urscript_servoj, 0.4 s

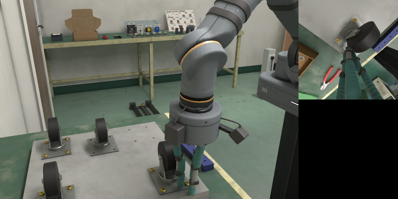R joints -55 39 42 95 -21 54 9, 537 211 826, -1 -10 -100, -4 -99 10, 19. Torso joints 695. Base. Camera 754 651 1215, -26 -90 -36, -96 29 -2
servoj([-0.9572, 0.6795, 0.7271, 1.6494, -0.3739, 0.9360, 0.1632])
rq_move(216)
set_torso([0.695])
set_base([0.000, 0.000, 0.0000])

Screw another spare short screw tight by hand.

servoj([-0.8734, 0.5779, 0.6150, 1.8886, -0.3239, 0.6851, -0.6383])
set_base([0.000, 0.000, -0.0004])
